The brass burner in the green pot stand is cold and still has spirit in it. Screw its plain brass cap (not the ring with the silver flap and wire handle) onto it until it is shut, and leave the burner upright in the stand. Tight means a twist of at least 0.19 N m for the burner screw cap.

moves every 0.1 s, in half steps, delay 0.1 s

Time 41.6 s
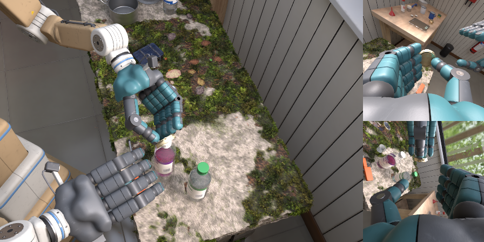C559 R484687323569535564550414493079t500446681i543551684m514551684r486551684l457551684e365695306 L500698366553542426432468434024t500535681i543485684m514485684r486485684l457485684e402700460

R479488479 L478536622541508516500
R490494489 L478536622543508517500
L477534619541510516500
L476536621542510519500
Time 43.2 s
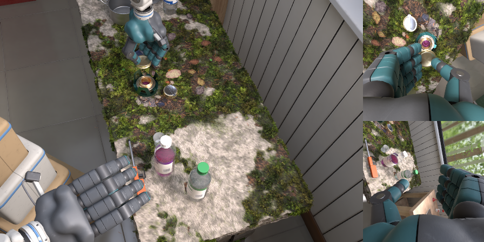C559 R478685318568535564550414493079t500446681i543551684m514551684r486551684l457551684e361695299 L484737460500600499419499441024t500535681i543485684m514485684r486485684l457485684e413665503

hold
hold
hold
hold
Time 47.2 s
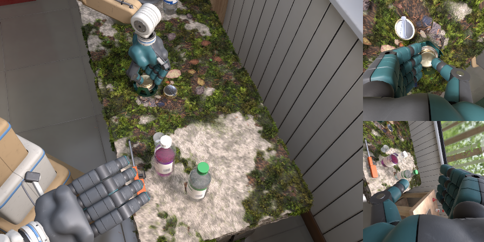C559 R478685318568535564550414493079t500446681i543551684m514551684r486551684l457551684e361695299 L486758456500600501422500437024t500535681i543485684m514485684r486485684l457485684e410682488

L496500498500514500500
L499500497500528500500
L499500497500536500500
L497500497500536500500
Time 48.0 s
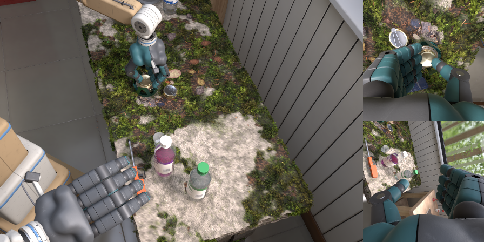C559 R478685318568535564550414493079t500446681i543551684m514551684r486551684l457551684e361695299 L487758455500600501405500470024t500535681i543485684m514485684r486485684l457485684e410683488

L496502498500536500500
L496500498500534500500
L496500498500522500500
L496500500
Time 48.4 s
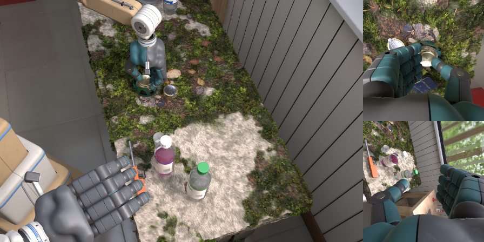C559 R478685318568535564550414493079t500446681i543551684m514551684r486551684l457551684e361695299 L487758454500600500400500496024t500535681i543485684m514485684r486485684l457485684e410683487

hold
hold
L493500501t500487497i500505498m500505498r500505498l500505498
L491498500t500490498i500498499m500498499r500498499l500498499
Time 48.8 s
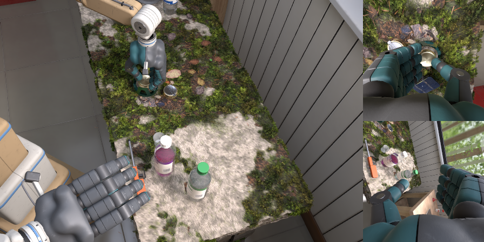C559 R478685318568535564550414493079t500446681i543551684m514551684r486551684l457551684e361695299 L487758454500600500400500500024t500535681i543485684m514485684r486485684l457485684e410683487

L488498501t500493499i500491499m500491499r500491499l500491499
L488496501t500495499i500490499m500490499r500490499l500490499
L491494500t500497500m500491500r500492500
L492494499i500496500m500495500l500496500
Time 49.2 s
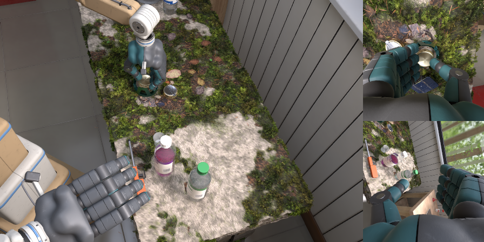C559 R478685318568535564550414493079t500446681i543551684m514551684r486551684l457551684e361695299 L485758455500600500400500500028t500530680i543476683m514476683r486476683l457476683e409683488

L492494499m500498500
L492494499500494500500
L494494499500460500500
L496496500500426500500
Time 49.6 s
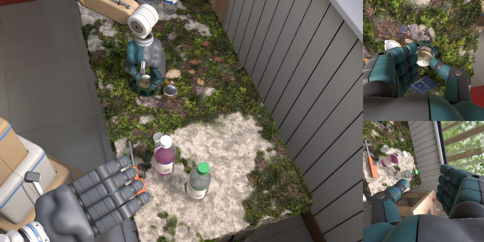C559 R478685318568535564550414493079t500446681i543551684m514551684r486551684l457551684e361695299 L484757454500600500400500494030t500529680i543474683m514474683r486474683l457474683e408683489

L497496501500408500500
L498498499500412500500
L498502499500446500500
L498508499500488500500t500497500i500503500m500503500r500503500l500503500
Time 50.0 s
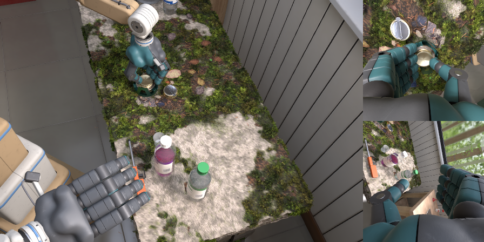C559 R478685318568535564550414493079t500446681i543551684m514551684r486551684l457551684e361695299 L484758454500600500424500435030t500529680i543474683m514474683r486474683l457474683e409683488

L498506499500536500500t500498500i500501500m500501500r500501500l500501500
L496502500501574498500t500495499i500502500m500502500r500502500l500502500
L496502500501592498500t500492498i500503499m500503499r500503499l500503499
L497502501500592500500t500491497
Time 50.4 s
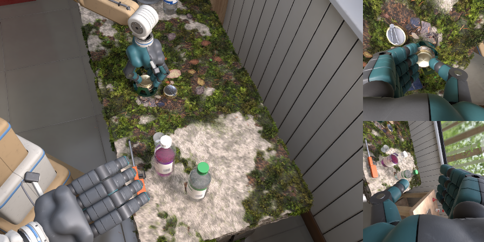C559 R478685317568535564550414493079t500446681i543551684m514551684r486551684l457551684e361695299 L484758454500600500406500465027t500528680i543475683m514475683r486475683l457475683e409683488

L497496501500558500500t500495498i500502499m500502499r500502499l500502499
L496490500500516500500t500499500i500500499m500500499r500500499l500500499
L496490500500464500500t500502500i500499500m500499500r500499500l500499500
L496492498500426500500t500503501
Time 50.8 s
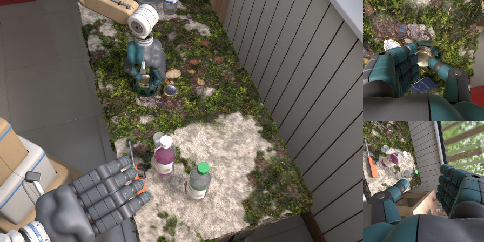C559 R478685318568535564550414493079t500446681i543551684m514551684r486551684l457551684e361695299 L484758454500600500401500487026t500527680i543475683m514475683r486475683l457475683e408683489

L496496498500410500500
L498496499501412498500
L498502499501446498500
L498508499500486500500t500497500i500502500m500502500r500502500l500502500
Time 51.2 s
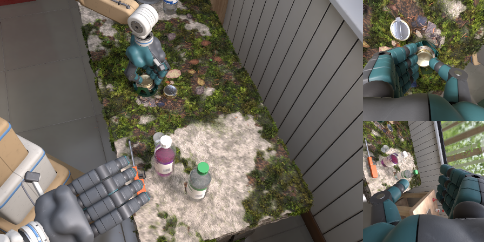C559 R478685318568535564550414493079t500446681i543551684m514551684r486551684l457551684e361695299 L484757454500600501422501437028t500529680i543475683m514475683r486475683l457475683e408683489

L498506499500538500500t500498499i500499500m500499500r500499500l500499500
L497504501500576500500t500495499i500501500m500501500r500501500l500501500
L497504501500592500500t500492498i500502500m500502500r500502500l500502500
L497502501500590500500t500492497i500503499m500503499r500503499l500503499
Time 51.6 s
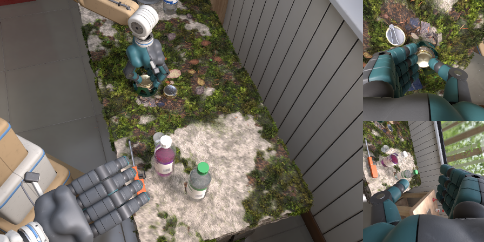C559 R478685317568535564550414493079t500446681i543551684m514551684r486551684l457551684e361695299 L484758454500600500406500466026t500527680i543475683m514475683r486475683l457475683e409683488

L497496501501556498500t500495499i500502500m500502500r500502500l500502500
L497490501501516498500t500499500i500499500m500499500r500499500l500499500
L496490500500466500500t500503500
L496492498500426500500t500504501
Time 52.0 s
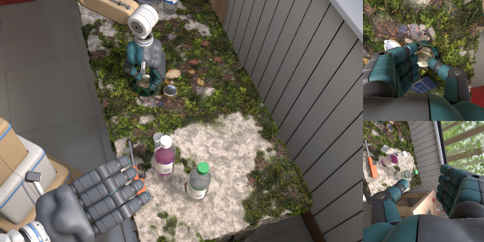C559 R478685318568535564550414493079t500446681i543551684m514551684r486551684l457551684e361695299 L484758454500600500400500494025t500526680i543475683m514475683r486475683l457475683e408683488

L496494498500408500500i500499500m500499500r500499500l500499500
L498496499500412500500
L497502501500446500500t500501500
L497508501500488500500t500497500i500502500m500502500r500502500l500502500
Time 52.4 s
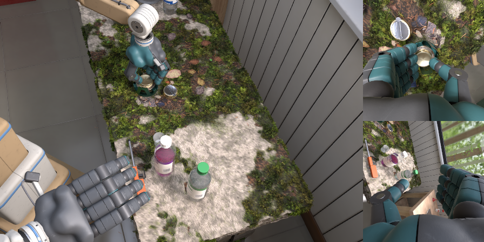C559 R478685318568535564550414493079t500446681i543551684m514551684r486551684l457551684e361695299 L484758454500600500422500437029t500529680i543474683m514474683r486474683l457474683e409683489

L496506498501536498500t500498500i500501500m500501500r500501500l500501500
L496502498500576500500t500495499i500501500m500501500r500501500l500501500
L496502498500594500500t500492497i500503499m500503499r500503499l500503499
L498502499500588500500t500491497
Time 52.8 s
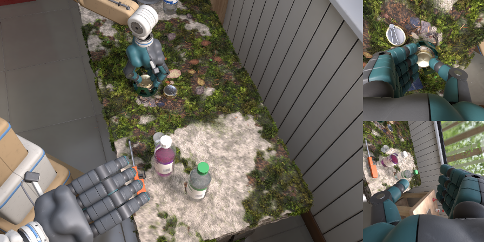C559 R478685318568535564550414493079t500446681i543551684m514551684r486551684l457551684e361695299 L484758454500600500406500466027t500528680i543474683m514474683r486474683l457474683e408683488

L496496498500556500500t500495498i500502499m500502499r500502499l500502499
L496490498500514500500t500499500i500501500m500501500r500501500l500501500
L496490500500466500500t500503501i500499500m500499500r500499500l500499500
L496492500500426500500
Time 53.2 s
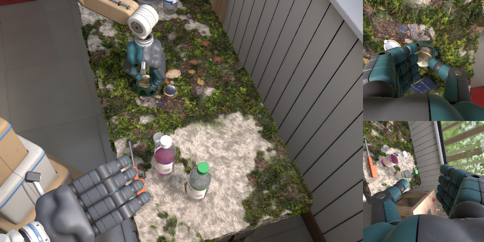C559 R478685318568535564550414493079t500446681i543551684m514551684r486551684l457551684e361695299 L484758454500600500400500494025t500526679i543475683m514475683r486475683l457475683e408683488

L496494498500410500500
L498496499500412500500
L498502499500446500500
L498508499500486500500t500498500i500502500m500502500r500502500l500502500
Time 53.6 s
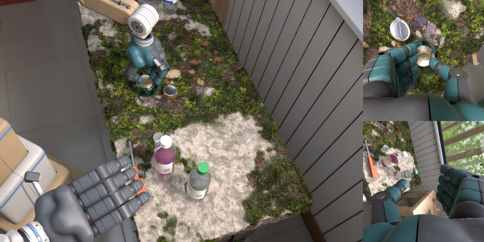C559 R478685318568535564550414493079t500446681i543551684m514551684r486551684l457551684e361695299 L484758454500600500422500437029t500529680i543474683m514474683r486474683l457474683e409683488

L498506499501538498500t500499500i500499500m500499500r500499500l500499500
L497502501501576498500t500496499i500501500m500501500r500501500l500501500
L497502501500592500500t500492498i500502500m500502500r500502500l500502500
L497502501500590500500t500491497i500503499m500503499r500503499l500503499
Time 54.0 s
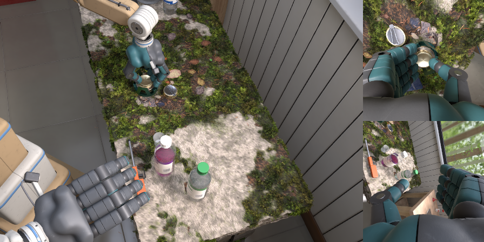C559 R478685317568535564550414493079t500446681i543551684m514551684r486551684l457551684e361695299 L484758454500600500406500466027t500528680i543474683m514474683r486474683l457474683e408683488

L496496500500558500500t500495499i500502500m500502500r500502500l500502500
L496490500500514500500t500499500i500501500m500501500r500501500l500501500
L496490500500464500500t500503501i500499500m500499500r500499500l500499500
L498492499501426498500
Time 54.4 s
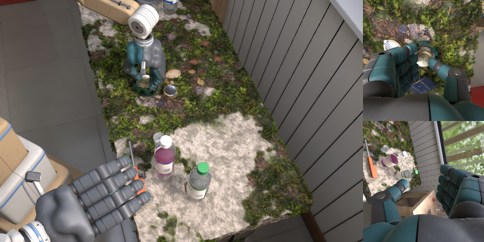C559 R478685318568535564550414493079t500446681i543551684m514551684r486551684l457551684e361695299 L484758454500600500400500494025t500526680i543475683m514475683r486475683l457475683e408683488

L496494498501410498500
L496496498500414500500
L498504499500444500500
L498508499500486500500t500497500i500502500m500502500r500502500l500502500
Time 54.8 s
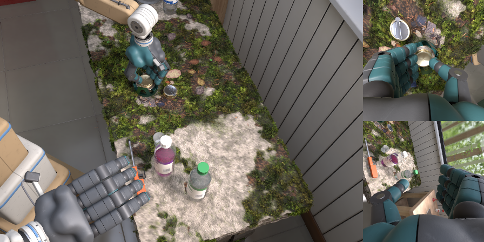C559 R478685318568535564550414493079t500446681i543551684m514551684r486551684l457551684e361695299 L484758454500600500424500435029t500529680i543474683m514474683r486474683l457474683e408683488

L498506499500536500500t500499500i500501500m500501500r500501500l500501500
L497502501500576500500t500496499i500501500m500501500r500501500l500501500
L497502501500594500500t500492497i500502499m500502499r500502499l500502499
L497502501500592500500t500491497i500503499m500503499r500503499l500503499
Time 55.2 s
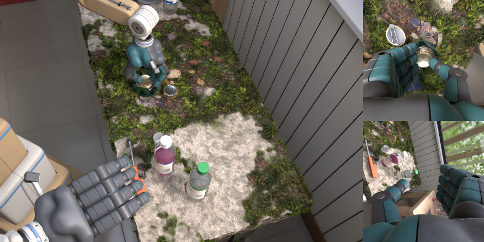C559 R478685318568535564550414493079t500446681i543551684m514551684r486551684l457551684e361695299 L484758454500600500406500465027t500527680i543475683m514475683r486475683l457475683e409683488

L496502500501558498500
L496502500501522498500
hold
hold
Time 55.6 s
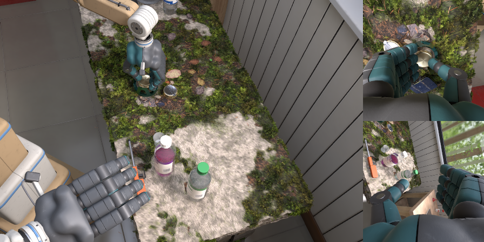C559 R478685318568535564550414493079t500446681i543551684m514551684r486551684l457551684e361695299 L484759454500600500400500499026t500526679i543475683m514475683r486475683l457475683e408683488

L497496501
L497492501500494500500t500495499i500502500m500502500r500502500l500502500
L496490498500462500500t500499500i500501500m500501500r500501500l500501500
L496492498500426500500t500503501i500499500m500499500r500499500l500499500
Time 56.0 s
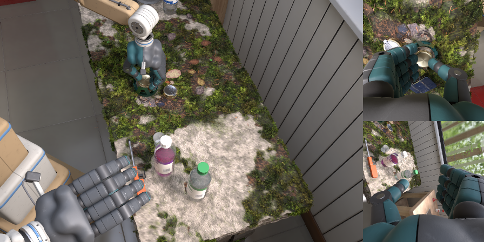C559 R478685318568535564550414493079t500446681i543551684m514551684r486551684l457551684e361695299 L484758455500600500400500494025t500525679i543475683m514475683r486475683l457475683e408683488

L496494498501410498500t500504501
L498496499501412498500t500504501
L498504499500444500500
L498510499500486500500t500498500i500502500m500502500r500502500l500502500
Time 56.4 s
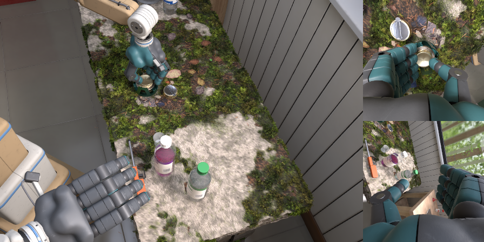C559 R478685318568535564550414493079t500446681i543551684m514551684r486551684l457551684e361695299 L484758454500600501424500435029t500529680i543474683m514474683r486474683l457474683e408683488

L496506498500538500500t500499500i500500501m500500501r500500501l500500501
L497504501500576500500t500496499i500501500m500501500r500501500l500501500
L497504501500594500500t500492498i500503499m500503499r500503499l500503499
L497504501500590500500t500491498
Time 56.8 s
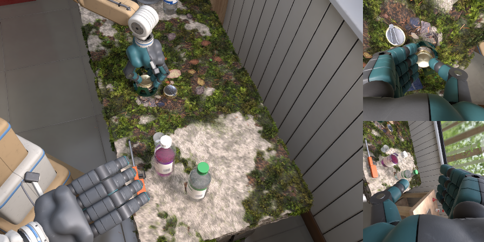C559 R478685317568535564550414493079t500446681i543551684m514551684r486551684l457551684e361695299 L484759454500600500406500466027t500528680i543475683m514474683r486475683l457475683e409683488

L496498500500558500500t500495499
L496492500500514500500t500499500i500500501m500500501r500500501l500500501
L496492500500464500500t500503500i500499500m500499500r500499500l500499500
L496492498501426498500t500503501
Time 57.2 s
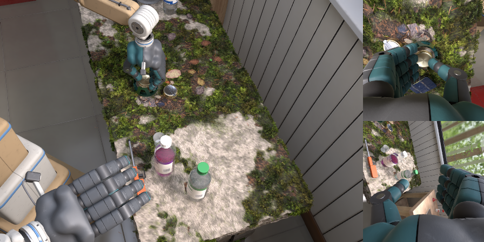C559 R478685318568535564550414493079t500446681i543551684m514551684r486551684l457551684e361695299 L484758454500600500400500494025t500526680i543475684m514475684r486475684l457475684e409683488

L496494498501410498500i500499500r500499500l500499500
L496496498500412500500m500499500
L498504499500444500500
L498508499500486500500t500497500i500502500m500502500r500502500l500502500
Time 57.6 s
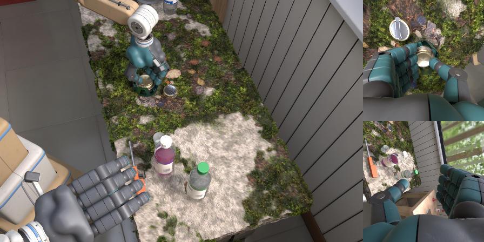C559 R478685318568535564550414493079t500446681i543551684m514551684r486551684l457551684e361695299 L484758454500600501422500437028t500529680i543474683m514474683r486474683l457474683e408683488

L498506499498538499500t500498499i500501500m500501500r500501500l500501500
L498504499500576500500t500495499i500502500m500502500r500502500l500502500
L498504499500594500500t500492497i500503499m500503499r500503499l500503499
L498504499500590500500t500491497
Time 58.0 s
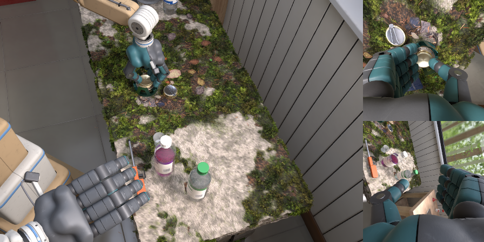C559 R478685318568535564550414493079t500446681i543551684m514551684r486551684l457551684e361695299 L484759454500600501406500466026t500527680i543475683m514475683r486475683l457475683e409683488

L496498500500556500500t500495498i500502499m500502499r500502499l500502499
L496492500500516500500t500499500i500499500m500499500r500499500l500499500
L496492498500466500500t500502500
L496492498501426498500t500503501m500499500
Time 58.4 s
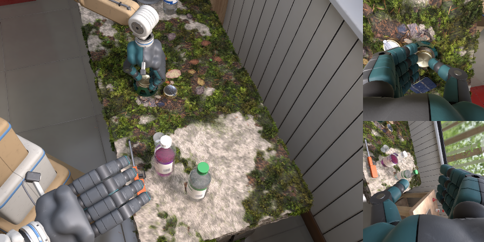C559 R478685318568535564550414493079t500446681i543551684m514551684r486551684l457551684e361695299 L484758455499600500400499494026t500526679i543475683m514475683r486475683l457475683e409683488

L496494498501410498500
L496496498500412500500l500499500
L498502499498446499500i500499500
L498508499500486500500t500498500i500502500m500502500r500502500l500502500
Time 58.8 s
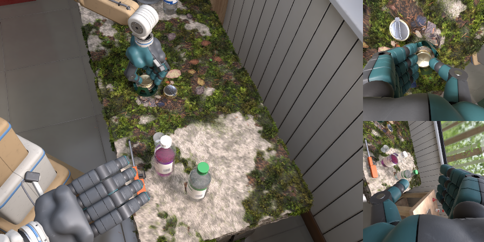C559 R478685318568535564550414493079t500446681i543551684m514551684r486551684l457551684e361695299 L484758454500600500424500436029t500529680i543474683m514474683r486474683l457474683e408683488

L497506501500536500500t500499500i500499500m500499500r500499500l500499500
L497504501500576500500t500496499i500501500m500501500r500501500l500501500
L497504501500594500500t500492498i500502500m500502500r500502500l500502500
L497502501500590500500t500491497i500503499m500503499r500503499l500503499
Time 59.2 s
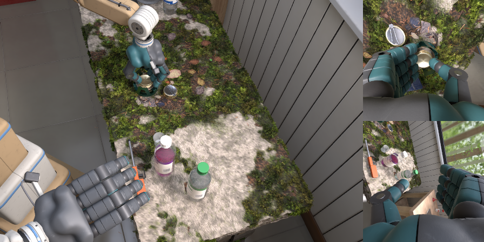C559 R478685318568535564550414493079t500446681i543551684m514551684r486551684l457551684e361695299 L484759454500600500403500474027t500527680i543475683m514475683r486475683l457475683e409683488

L496498500500558500500t500495499i500502500m500502500r500502500l500502500
L496492498500516500500t500499500i500499500m500499500r500499500l500499500
L496490498501466498500t500503500
L498492499501426498500t500503501
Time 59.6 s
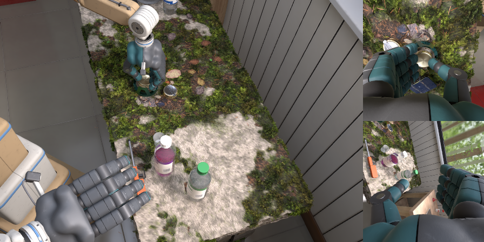C559 R478685318568535564550414493079t500446681i543551684m514551684r486551684l457551684e361695299 L484758454500600500400500494026t500526680i543475683m514475683r486475683l457475683e409683488

L496496500500408500500
L498498499498412499500
L498502499500444500500
L497508501500488500500t500497500i500502500m500502500r500502500l500502500
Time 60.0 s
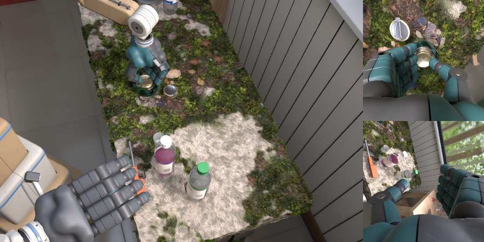C559 R478685318568535564550414493079t500446681i543551684m514551684r486551684l457551684e361695299 L484758454500600500422500437029t500529680i543474683m514474683r486474683l457474683e408683488

L496506498500538500500t500499499i500499500m500499500r500499500l500499500
L496504498501576498500t500495499i500501500m500501500r500501500l500501500
L497504501500594500500t500492497i500503499m500503499r500503499l500503499
L497502501500590500500t500491497
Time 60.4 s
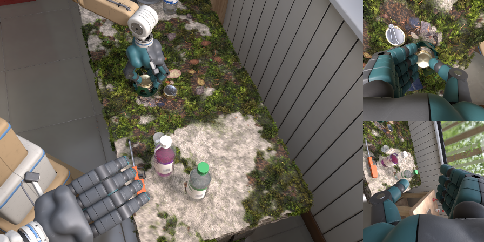C559 R478685318568535564550414493079t500446681i543551684m514551684r486551684l457551684e361695299 L484759454500600500403500474026t500526679i543475683m514475683r486475683l457475683e408683488

L498498499500558500500t500495499i500502500m500502500r500502500l500502500
L496492498500514500500t500500501i500500501m500500501r500500501l500500501
L496490498500464500500t500503501i500499500m500499500r500499500l500499500
L496492500501426498500i500499500m500499500r500499500l500499500
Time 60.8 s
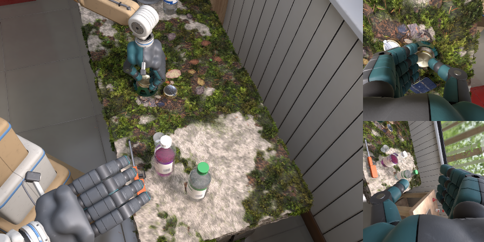C559 R478685318568535564550414493079t500446681i543551684m514551684r486551684l457551684e361695299 L484758454500600500400500494025t500526680i543475684m514475684r486475684l457475684e409683488

L496494500501410498500
L498498499500412500500
L498504499500446500500
L498508499500488500500t500498500i500502500m500502500r500502500l500502500
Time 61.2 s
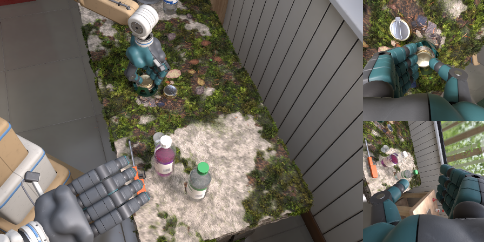C559 R478685318568535564550414493079t500446681i543551684m514551684r486551684l457551684e361695299 L484758454500600501422500437028t500528680i543474683m514474683r486474683l457474683e408683488

L496504498500536500500t500499500i500501500m500501500r500501500l500501500
L496504498500576500500t500496499i500502500m500502500r500502500l500502500
L496504498500594500500t500492498i500503499m500503499r500503499l500503499
L496504498500590500500t500491497
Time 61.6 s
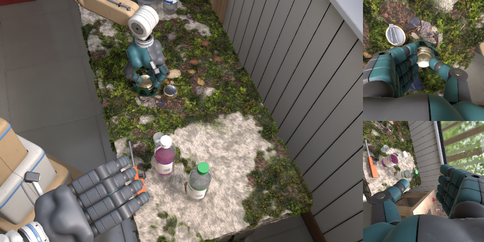C559 R478685318568535564550414493079t500446681i543551684m514551684r486551684l457551684e361695299 L484759454500600501406500466027t500528680i543475683m514475683r486475683l457475683e409684487

L496504498500558500500t500493498
hold
hold
hold
